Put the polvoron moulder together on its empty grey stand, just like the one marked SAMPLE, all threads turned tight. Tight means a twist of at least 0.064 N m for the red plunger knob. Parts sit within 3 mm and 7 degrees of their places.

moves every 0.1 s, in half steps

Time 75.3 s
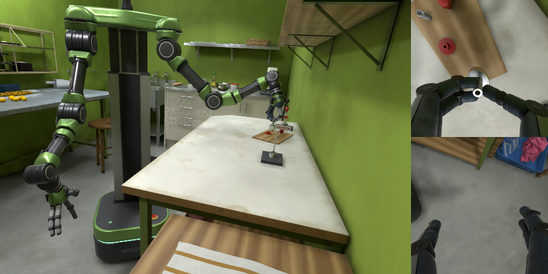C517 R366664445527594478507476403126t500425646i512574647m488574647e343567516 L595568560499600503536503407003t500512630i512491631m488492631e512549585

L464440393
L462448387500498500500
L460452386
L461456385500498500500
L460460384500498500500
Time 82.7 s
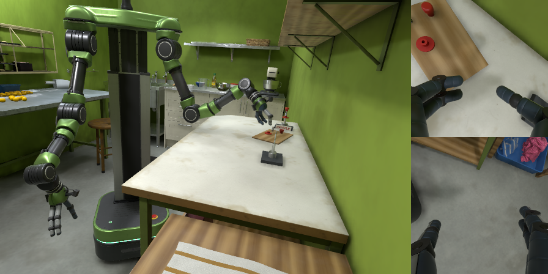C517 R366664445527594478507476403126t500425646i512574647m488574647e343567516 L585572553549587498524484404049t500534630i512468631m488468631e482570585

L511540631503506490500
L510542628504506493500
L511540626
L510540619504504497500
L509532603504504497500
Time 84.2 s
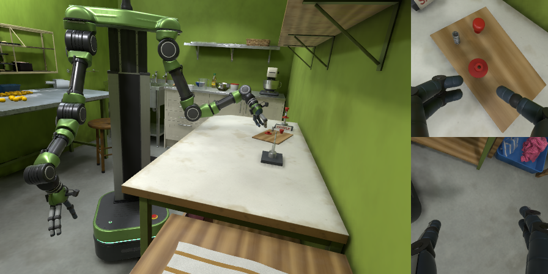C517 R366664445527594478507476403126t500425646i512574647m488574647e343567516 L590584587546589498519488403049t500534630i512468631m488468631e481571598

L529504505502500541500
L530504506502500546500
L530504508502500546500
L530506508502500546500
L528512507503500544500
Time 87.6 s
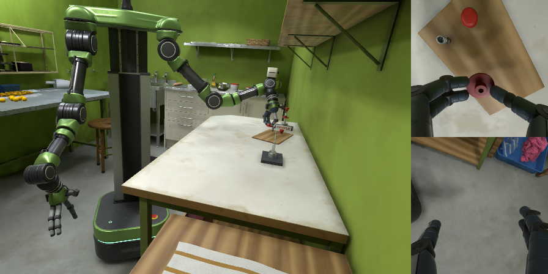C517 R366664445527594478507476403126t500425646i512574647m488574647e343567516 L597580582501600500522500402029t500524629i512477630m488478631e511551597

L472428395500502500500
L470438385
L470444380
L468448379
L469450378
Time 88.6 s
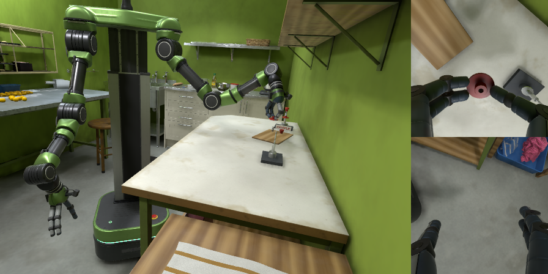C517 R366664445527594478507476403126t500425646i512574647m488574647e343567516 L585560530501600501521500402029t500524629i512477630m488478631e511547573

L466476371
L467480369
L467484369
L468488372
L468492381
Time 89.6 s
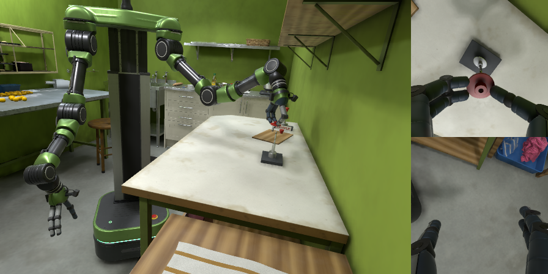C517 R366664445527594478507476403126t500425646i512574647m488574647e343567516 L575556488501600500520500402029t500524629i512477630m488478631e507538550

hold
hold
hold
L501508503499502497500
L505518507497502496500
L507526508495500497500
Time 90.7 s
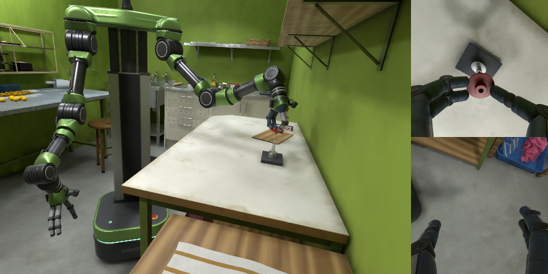C517 R366664445527594478507476403126t500425646i512574647m488574647e343567516 L577564488503600497520497402029t500524629i512477630m488478631e506541552

L497512501
hold
hold
hold
hold
L496512503
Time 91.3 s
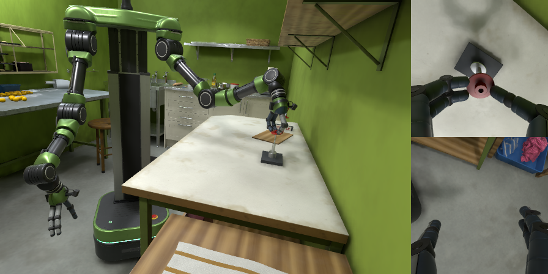C517 R366664445527594478507476403126t500425646i512574647m488574647e343567516 L577566488503600497520497402029t500524629i512477630m488478631e505542552

L496528503t500497499i500502500
L497542501
L499542502
L499538502
L497532501
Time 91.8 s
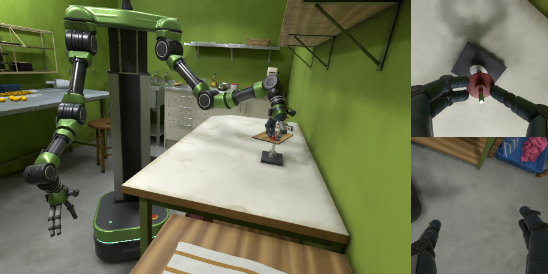C517 R366664445527594478507476403126t500425646i512574647m488574647e343567516 L577573488503600497520497402029t500524629i512477631m488478631e504544553

L497526501
L497520501t500498499
Lt500499500i500501500m500501500
Lt500501500i500499500m500499500
Lt500502500i500498500m500497500
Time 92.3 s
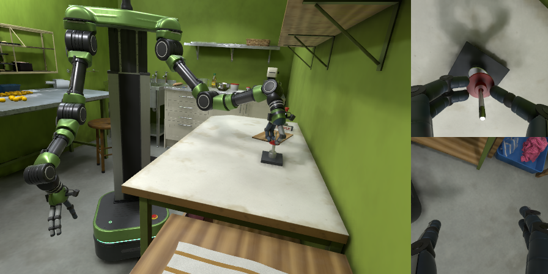C517 R366664445527594478507476403126t500425646i512574647m488574647e343567516 L577578488503600497520497402029t500524629i512477631m488478631e503546554

Lt500504500i500496500m500496500
Lt500505500i500495500m500495500
Lt500510501i500492500m500492500
Lt500507501
Lt500504501
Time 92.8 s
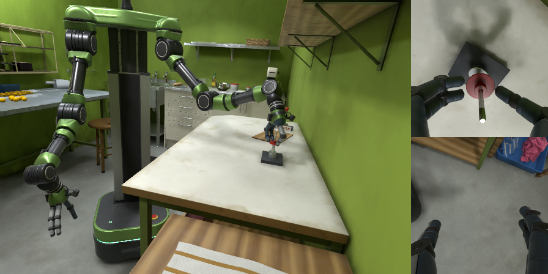C517 R366664445527594478507476403126t500425646i512574647m488574647e343567516 L577578488503600497520497402047t500533630i512469631m488469631e503546554

hold
hold
hold
L497468501
L496438503
L498402504
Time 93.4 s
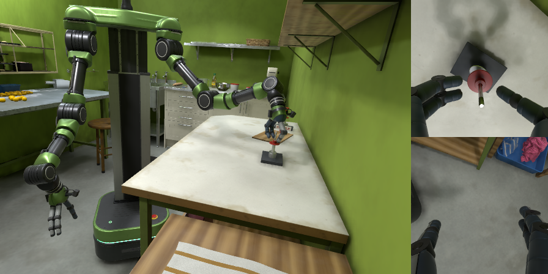C517 R366664445527594478507476403126t500425646i512574647m488574647e343567516 L577574488503600497520497402049t500534630i512467631m488467631e504545553

L499388515499500497500
L505406549498500490500
L511438586496502480500t500496500i500505500m500505500
L515478614497502474500t500488500i500512500m500512500
L518502630496502471500
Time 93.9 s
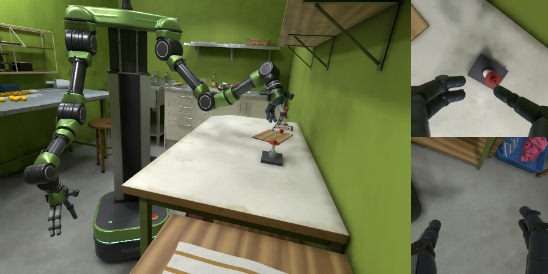C517 R366664445527594478507476403126t500425646i512574647m488574647e343567516 L580558502514599495518492402035t500527630i512474631m488474631e505547558

L519516632497502470500t500498499i500501499m500501499
L517522631497502470500t500496498i500503499m500503499
L517524631499502470500t500496500i500504500m500504500
L517526631498502472500t500497499i500503500m500502500
L519528632499502475500t500495498i500504499m500503499
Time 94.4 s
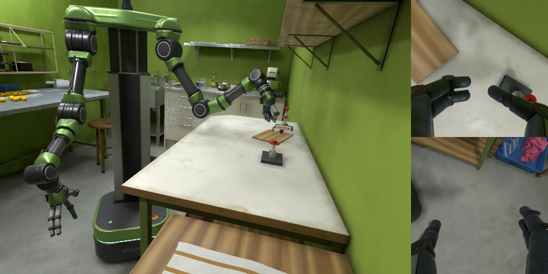C517 R366664445527594478507476403126t500425646i512574647m488574647e343567516 L585563530535593492514487402025t500521629i512479631m488479630e496560574

L518528630500502478500t500499500i500502500m500502500
L518528630502502479500t500498500i500502500
L520530631503500481500t500497499i500503499m500503499
L520532631505500485500t500501501i500500501m500500501
L521532629507500486500i500499500
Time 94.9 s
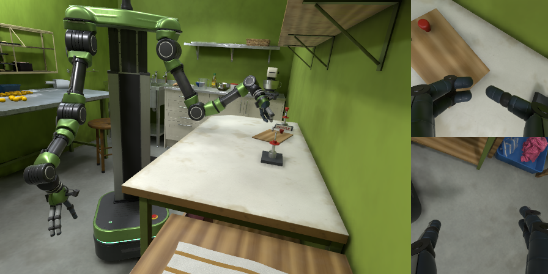C517 R366664445527594478507476403126t500425646i512574647m488574647e343567516 L590570557548588493511486402020t500518629i512482630m488482630e489567587

L519532628508500488500m500499501
L521532629507500490500i500499500
L519534628508500493500
L521534629510500494500
L520534626511500496500
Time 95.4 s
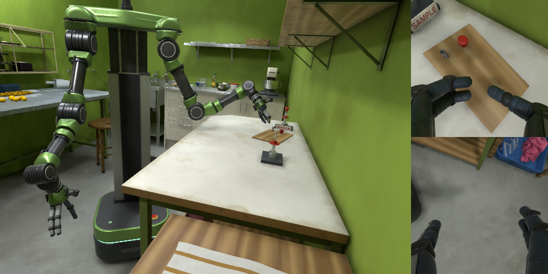C517 R366664445527594478507476403126t500425646i512574647m488574647e343567516 L595577584553585498510491401022t500520630i512481630m488481631e486569597

L519532619511500496500
L515526601510500498500
L510520579
L505510549
L501504525503498499500
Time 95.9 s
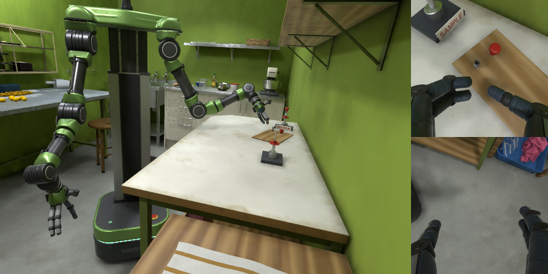C517 R366663445527594478507476403126t500425646i512574647m488574647e343567516 L598582602554584502510496401022t500520630i512481630m488481631e488568603

hold
hold
hold
L509498500501500512500
L518500500499500524500
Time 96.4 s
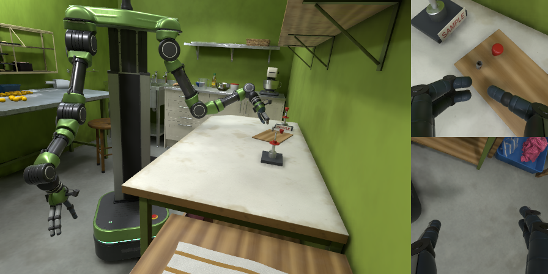C517 R366664445527594478507476403126t500425646i512574647m488574647e343567516 L599582602551586503511497401022t500520630i512481630m488481631e488567603

L528500503500500536500
L532500503499500542500
L534500504500500545500
L533500501501500547500
L533504501501500547500
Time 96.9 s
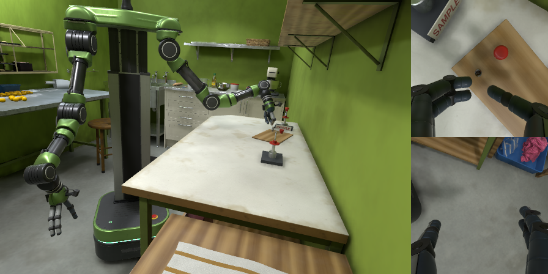C517 R366664445527594478507476403126t500425646i512574647m488574647e343567516 L606584603522597503511501401022t500520630i512481630m488481631e507554605

L532508503500498545500
L525522504500498536500
L516534504500500527500
L505540503
L501534503
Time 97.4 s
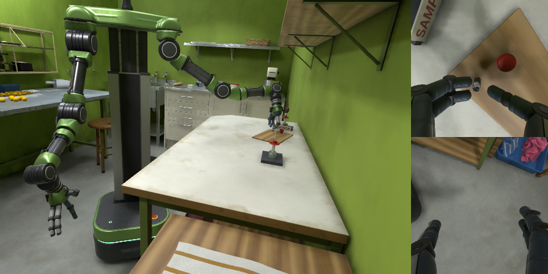C517 R366664445527594478507476403126t500425646i512574647m488574647e343567516 L610590603500600504511504401022t500520630i512481630m488481631e522536606

L497522501
hold
hold
hold
hold
Lt500496500i500504500m500505500
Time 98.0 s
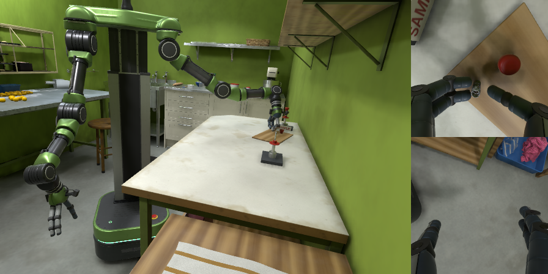C517 R366664445527594478507476403126t500425646i512574647m488574647e343567516 L610592603500600504511504401022t500520630i512481630m488481631e522535606

Lt500495500i500505500
Lt500495500i500505500m500505500
Lt500495500i500505500m500505500
Lt500495500i500505500m500505500
Lt500495500i500505500m500505500
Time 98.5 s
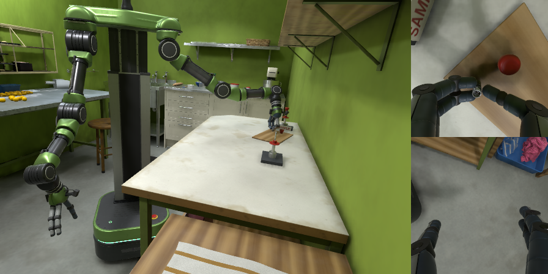C517 R366664445527594478507476403126t500425646i512574647m488574647e343567516 L610592603500600504511504401006t500512630i512488631m488489631e522535606

Lt500495500i500505500m500505500
Lt500499500i500505500m500506500
Li500505500
Lt500498499i500501499m500501499
Lm500501498
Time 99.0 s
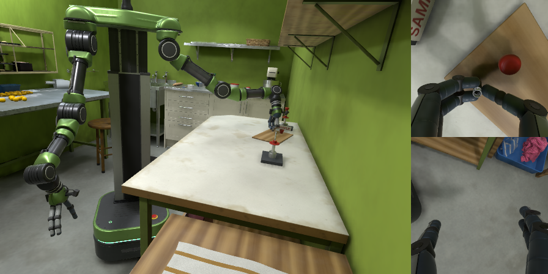C517 R366664445527594478507476403126t500425646i512574647m488574647e343567516 L610592603500600504511504401002t500511630i512492631m488492632e522535606

hold
hold
L499478502m500501499
L498454499
L493426483
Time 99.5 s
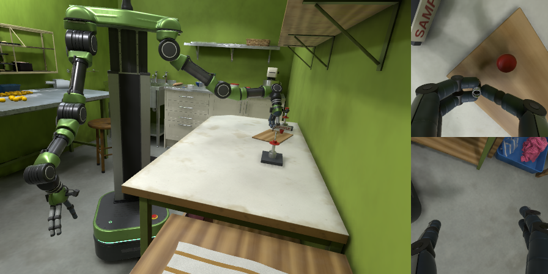C517 R366663445527594478507476403126t500425646i512574647m488574647e343567516 L610588603500600504511504401002t500510630i512491631m488492631e522535606

L487410460
L478412428
L469422404
L465438386499498502500
L462450378
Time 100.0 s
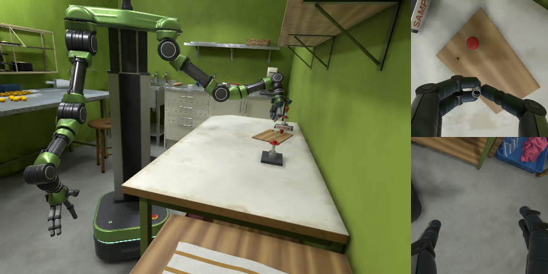C517 R366664445527594478507476403126t500425646i512574647m488574647e343567516 L605572585501600504511504401002t500510630i512491631m488492631e520539599

L462456374
L460460373
L460460373
L460462373
L460464373
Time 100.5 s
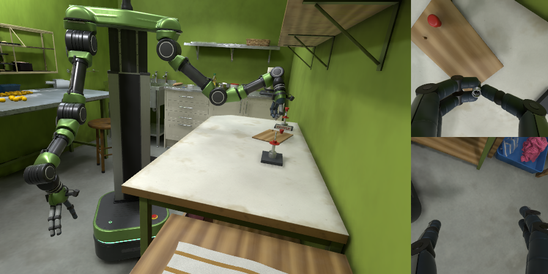C517 R366664445527594478507476403126t500425646i512574647m488574647e343567516 L597564558500600504512504401002t500510630i512491631m488492631e517543586

L461466371
L461470371
L462474369497500501500
L460476369
L460480369
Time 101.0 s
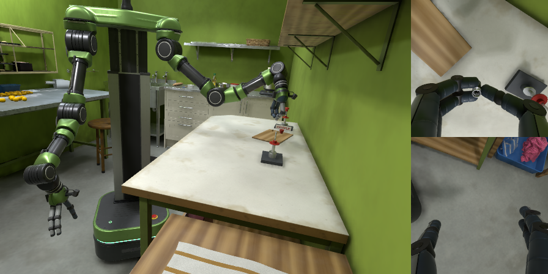C517 R366664445527594478507476403126t500425646i512574647m488574647e343567516 L590559530499600503512503401002t500510630i512491631m488492631e515542572

L460484370
L460486369
L460490369
L460492370
L462496378
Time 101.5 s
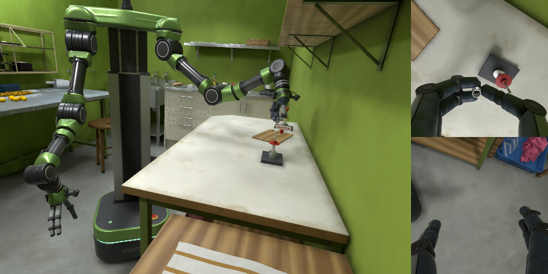C517 R366664445527594478507476403126t500425646i512574647m488574647e343567516 L582557502499600503512503401002t500510630i512491631m488492631e512538558

L465496391
L471500414
L479498438
L487498464
hold
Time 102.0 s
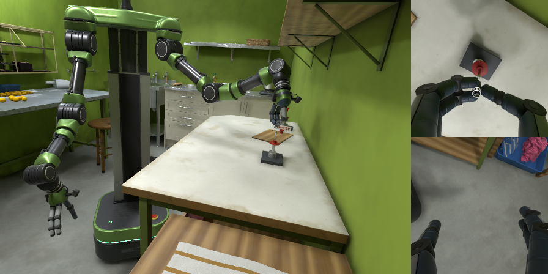C517 R366664445527594478507476403126t500425646i512574647m488574647e343567516 L577557487499600503512503401002t500510630i512491631m488492631e510534549

hold
hold
hold
L501510503
L505524503
L504540504
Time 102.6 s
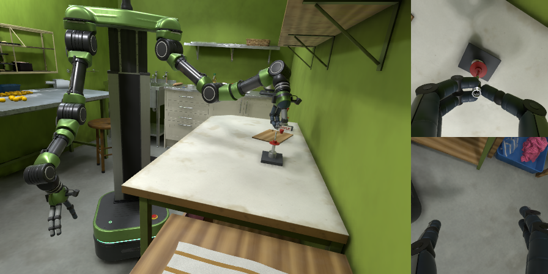C517 R366664445527594478507476403126t500425646i512574647m488574647e343567516 L578560487499600503512503401002t500510630i512491631m488492631e509534549

L501546503
L499546502
L497540501
L497532501
L496526503
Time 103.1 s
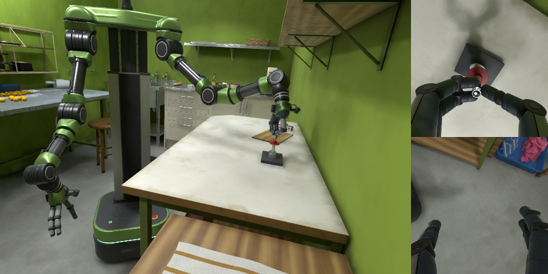C517 R366664445527594478507476403126t500425646i512574647m488574647e343567516 L578569487499600503512503401002t500510630i512491631m488492631e508537550

L496520503
L496516503
Lt500501499i500499499m500498499
Lt500506500i500494500m500493500
L499498502t500509500i500491500m500490500
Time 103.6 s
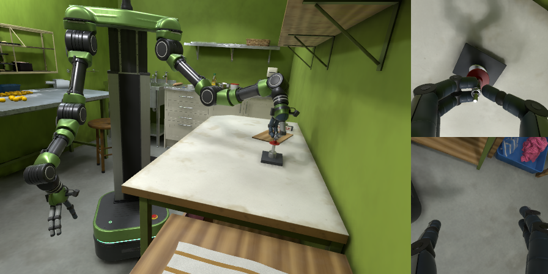C517 R366664445527594478507476403126t500425646i512574647m488574647e343567516 L578572487499600503512503401009t500513630i512488631m488488631e507539550

Lt500508500i500491500m500491500
Lm500494500
L497498501i500498500m500498500
Lt500501500
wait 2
L497468501t500507500i500493500m500493500
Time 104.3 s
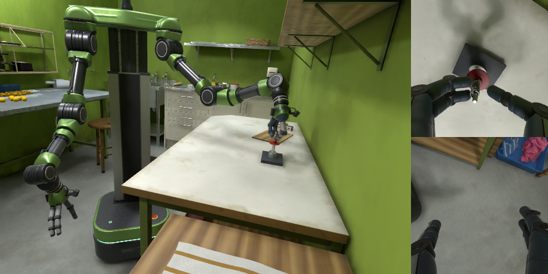C517 R366664445527594478507476403126t500425646i512574647m488574647e343567516 L578572487499600503512503401022t500520630i512481631m488481631e507538550

L499440506
L505418522498496495500
L512418548497492487500
L521444580497488479500
L528476605497484470500
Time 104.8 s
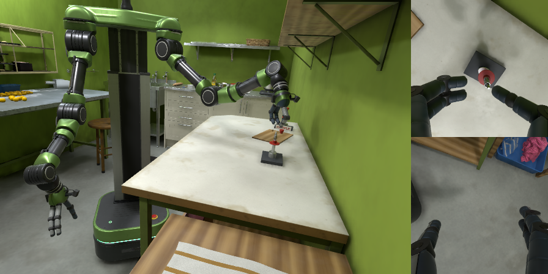C517 R366664445527594478507476403126t500425646i512574647m488574647e343567516 L581558495508600501516500401036t500527630i512474631m488474631e508539553

L532504619497482465500
L534518624497480465500
L534524624497480465500
L534528624499480466500
L535530622498480468500
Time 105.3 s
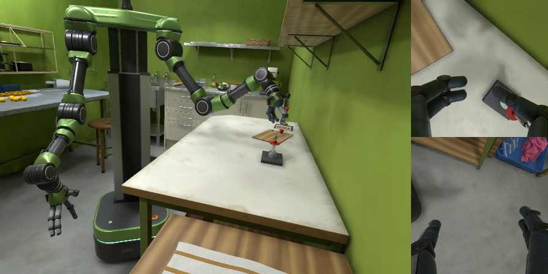C517 R366664445527594478507476403126t500425646i512574647m488574647e343567516 L590562521532595502529492405036t500527630i512474631m488474631e500555567

L535530622499480470500
L535530622500480473500
L535532622501478476500
L536532621501478480500
L536534621500480482500
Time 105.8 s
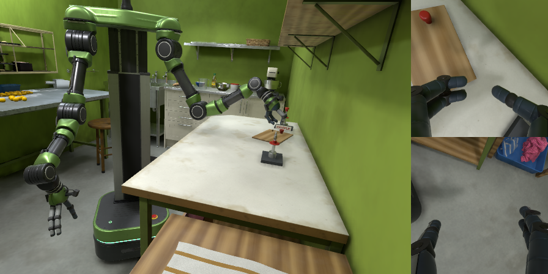C517 R366664445527594478507476403126t500425646i512574647m488574647e343567516 L598569547548588507541485410036t500527630i512474631m488474631e492564579

L536534621500480487500
L536536621501480489500
L536536621500478491500
L536536621502478492500
L536534616501480494500
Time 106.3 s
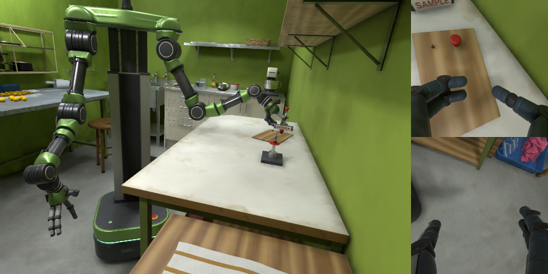C517 R366664445527594478507476403126t500425646i512574647m488574647e343567516 L607577572552584515553481417036t500527630i512474631m488474631e489567588

L534534611502480496500
L529528595502484496500
L523522576501486498500
L513512546
L505504522
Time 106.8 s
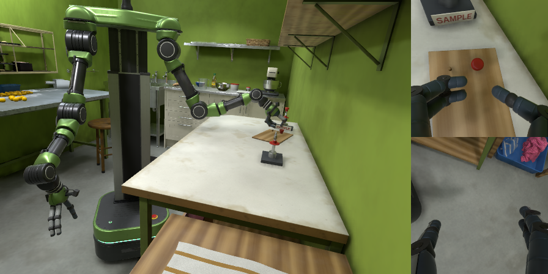C517 R366664445527594478507476403126t500425646i512574647m488574647e343567516 L612583589551583520561481423036t500527630i512474631m488474631e491566593

hold
hold
hold
L506498505496500509500
L513498511491500522500
L521498517486500533500
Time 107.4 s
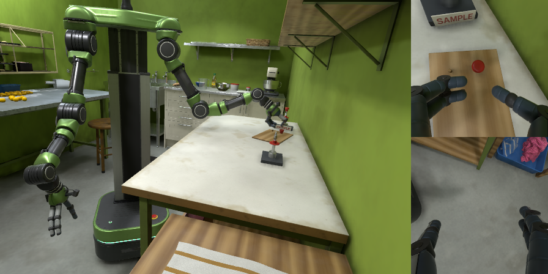C517 R366664445527594478507476403126t500425646i512574647m488574647e343567516 L614583590547586519562483423036t500527630i512474631m488474631e494565594

L524500519485500539500
L526500520483500543500
L526500520482500545500
L526502520482500545500
L524508519483500543500
